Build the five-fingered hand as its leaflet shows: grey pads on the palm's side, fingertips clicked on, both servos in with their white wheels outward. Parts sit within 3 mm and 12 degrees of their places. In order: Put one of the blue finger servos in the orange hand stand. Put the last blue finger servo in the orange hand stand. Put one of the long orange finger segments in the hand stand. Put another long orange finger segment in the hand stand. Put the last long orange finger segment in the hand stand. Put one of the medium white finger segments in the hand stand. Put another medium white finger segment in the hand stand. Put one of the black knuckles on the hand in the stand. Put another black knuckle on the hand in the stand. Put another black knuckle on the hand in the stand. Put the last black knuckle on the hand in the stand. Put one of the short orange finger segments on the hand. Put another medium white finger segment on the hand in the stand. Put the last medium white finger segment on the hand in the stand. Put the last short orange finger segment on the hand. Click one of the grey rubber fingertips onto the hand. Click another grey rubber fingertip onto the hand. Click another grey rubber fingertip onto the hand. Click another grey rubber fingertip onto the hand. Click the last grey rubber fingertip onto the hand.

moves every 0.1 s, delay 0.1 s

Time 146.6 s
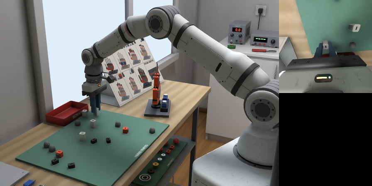C521 R447637567500600500455500411020e513538517

R522460509500509500500
R528459511500515500500
R531460512500520500500
R533462512500523499500
R535464513500524499500
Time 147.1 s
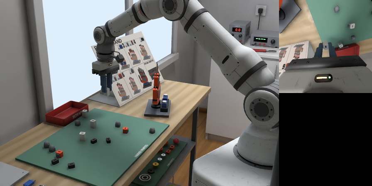C521 R462614573500600500431500428020e526521515

R536465514500525500500
R537466514500524500500
R538468514500524499500
R538469515500524499500
R539470515500524500500
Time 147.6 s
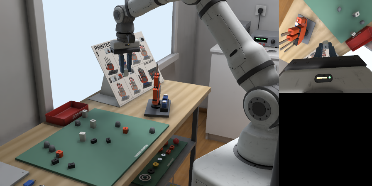C521 R482596581500600500406500466020e540510514

R540472515500524500500
R542474516500524500500
R542478517500522499500
R543486516500518499500
R539496515500512500500
